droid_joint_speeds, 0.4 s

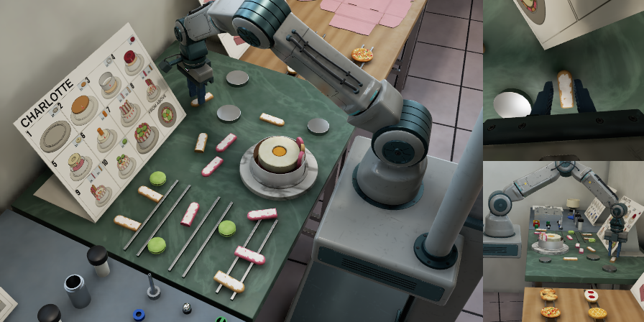R joints -5 53 -31 84 31 52 83, 635 -149 30, 0 0 -100, 88 -48 0, 31. Torso joints 538. Base. Camera 40 898 1065, 27 -62 -74, -92 -39 -1

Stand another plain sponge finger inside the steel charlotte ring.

[0.02, 0.06, 0.03, -0.01, 0.02, -0.05, -0.01, 0.71, 0.000, 0.000, 0.000, 0.000]
